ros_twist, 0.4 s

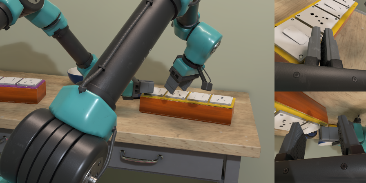R 723 -93 135, 10 48 -87, -96 27 4, 52. L 763 26 100, 68 -73 -8, -73 -68 2, 5. Camera -400 -595 506, 82 48 -31, 51 -86 3

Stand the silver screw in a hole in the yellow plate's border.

right_twist: {linear: {x: 0.000, y: 0.000, z: 0.000}, angular: {x: 0.00, y: 0.00, z: 0.00}}
right_gripper: {position: 0.052}
left_twist: {linear: {x: -0.003, y: 0.002, z: -0.009}, angular: {x: 0.00, y: 0.00, z: 0.00}}
left_gripper: {position: 0.000}
